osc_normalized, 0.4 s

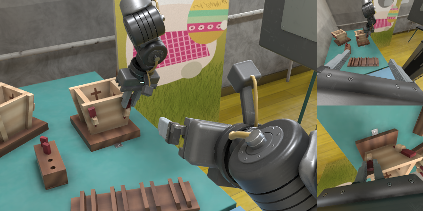R 407 -388 120, 19 -37 -91, 98 9 16, 18. L 480 129 340, -19 -91 -38, -92 30 -25, 110. Base. Camera 719 486 617, -37 -79 -48, -90 43 0

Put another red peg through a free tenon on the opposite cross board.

[0.000, 0.000, 0.000, 0.000, 0.000, 0.000, 0.40, 0.000, 0.000, 0.000, 0.000, 0.000, 0.000, -1.00, 0.000, 0.000, 0.000]
